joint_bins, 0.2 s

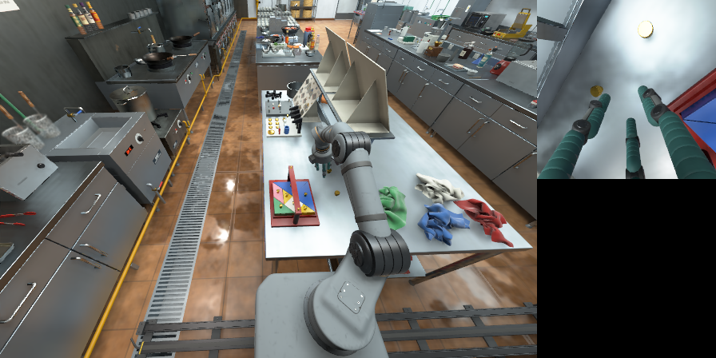R joints 44 -48 60 63 -38 59 -83, 706 -160 922, 18 -28 -94, -98 7 -21, 52. Torso joints 804. Base. Camera 19 166 1636, 66 -2 -75, -3 -100 0

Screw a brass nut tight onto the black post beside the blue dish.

101 170 156 88 123 131 99 103 128 128 128 128
